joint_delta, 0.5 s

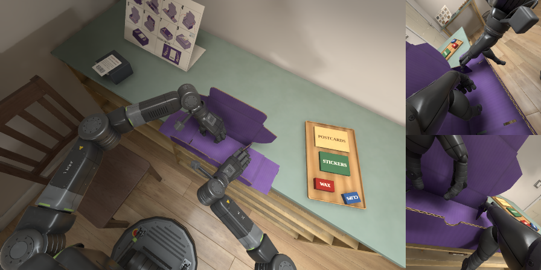R joints 74 27 -75 109 13 -91 90, 586 -65 805, 34 8 -94, 91 -28 31, 96, tips 15 -36 106, 22 129 107, 4 131 108, -13 131 104, -30 123 86. L joints 97 21 -79 59 109 -72 -50, 623 54 863, 0 0 -100, -10 100 0, 40, tips 15 -22 124, 21 -76 125, 4 -78 125, -12 -80 121, -27 -81 111. Torso joints 171. Base. Camera 319 -62 1602, 37 18 -91, 54 -84 5

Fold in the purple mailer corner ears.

R499500501498502502498500t500500500i496500500m505497502r500500500l499502498 L516502489499514496508526t500516500i500489500m500491500r500492500l499491498 B500500500
